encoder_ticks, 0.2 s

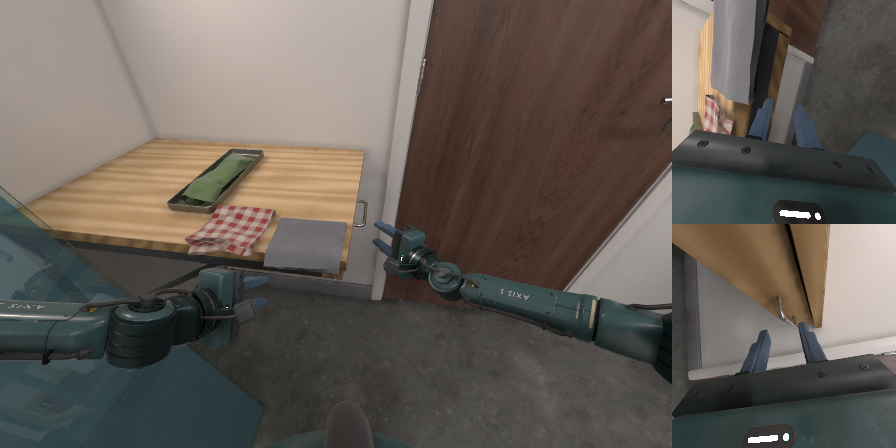R joints 59 40 -89 88 -54 -21 41, 627 -88 754, 83 55 -13, 17 -1 99, 40. L joints 90 65 -121 139 5 -48 7, 425 158 776, 74 -36 -57, -59 7 -80, 31. Torso joints 240. Base. Head 2 38. Camera 116 3 1181, 79 3 -61, 4 -100 0
2724,2498,1034,3044,1434,1808,2510,40,3067,2788,675,3628,2107,1498,2132,31,240,0,0,2048,2071,2479

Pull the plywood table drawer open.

2686,2440,1113,2934,1294,1869,2601,40,3066,2788,675,3628,2106,1499,2132,31,240,0,0,2048,2072,2479
